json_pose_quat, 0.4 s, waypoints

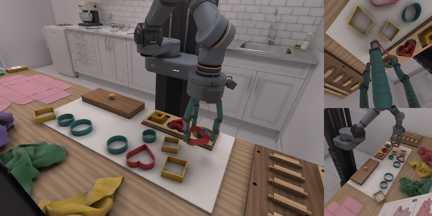R 450 331 90, 1 1 -100, 6 -100 -1, 82. Camera 901 440 437, -76 -41 -50, -49 87 4
{"arm": {"position": [0.450, 0.331, 0.090], "rotation": [0.004, -1.000, -0.028, -0.006], "gripper": 0.082}}

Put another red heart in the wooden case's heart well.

{"arm": {"position": [0.413, 0.291, 0.091], "rotation": [0.004, -0.954, -0.301, -0.002], "gripper": 0.078}}
